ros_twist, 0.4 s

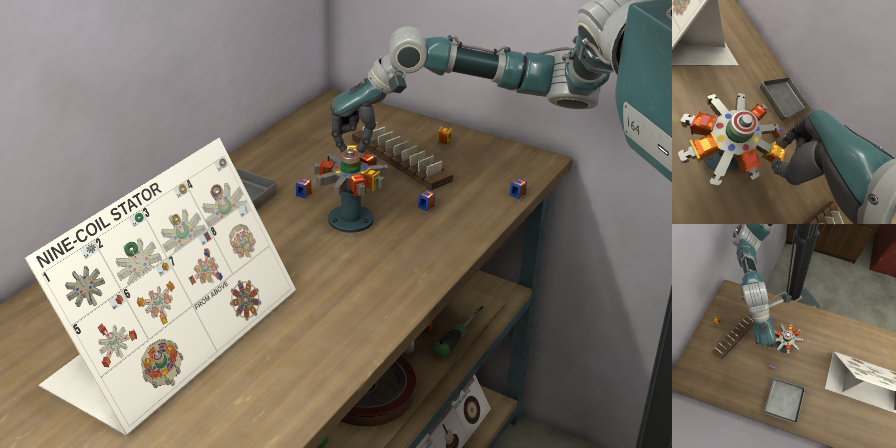R 366 -545 924, 2 4 -100, 94 -35 0, 10, tips 15 29 124, 16 62 126, 7 45 63, -10 43 56, -22 42 51. Base. Camera 895 1049 1858, -25 -80 -55, -95 30 -1

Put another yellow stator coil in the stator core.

twist: {linear: {x: 0.007, y: 0.023, z: 0.001}, angular: {x: 0.00, y: 0.00, z: 0.00}}
gripper: {position: 0.000}
thumb: {thumb_x: 0.000, thumb_y: 0.000, thumb_z: 0.000}
index: {index_x: 0.000, index_y: 0.000, index_z: 0.000}
middle: {middle_x: 0.000, middle_y: 0.000, middle_z: 0.000}
ring: {ring_x: 0.000, ring_y: 0.000, ring_z: 0.000}
little: {little_x: 0.000, little_y: 0.000, little_z: 0.000}
cmd_vel: {linear: {x: 0.000, y: 0.000}, angular: {z: 0.000}}
